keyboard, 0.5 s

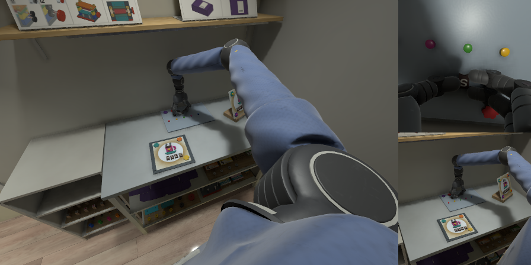R -135 686 939, 0 100 -1, -91 0 -41, 11, tips 0 -18 159, 15 15 160, -15 15 160. Camera 1503, 0 69 72, 100 0 0

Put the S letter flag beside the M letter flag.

> r3 q4 x11 thumb 0 1 -1 index 0 -1 -1 middle 0 -1 -1
